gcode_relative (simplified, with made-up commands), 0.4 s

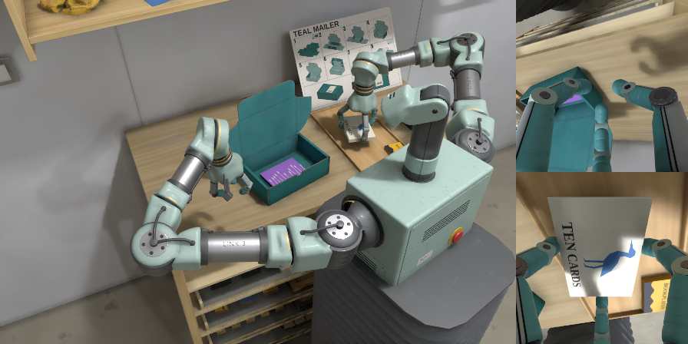R 464 -292 59, 0 1 -100, -86 -51 -1, 97, tips 0 -60 147, 48 28 147, -47 27 147. L 390 252 174, 14 -24 -96, 0 97 -24, 31, tips 0 23 147, 20 -12 147, -20 -12 147. Base. Camera -399 680 1061, 61 -40 -68, -58 -81 -5

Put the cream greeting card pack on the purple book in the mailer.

T1 G91 G1 X-0.2 Y-0.1 Z3.0 A0.0 B0.0 C0.0 S82.4
T2 G91 G1 X0.0 Y0.0 Z0.0 A0.0 B0.0 C0.0 S30.6
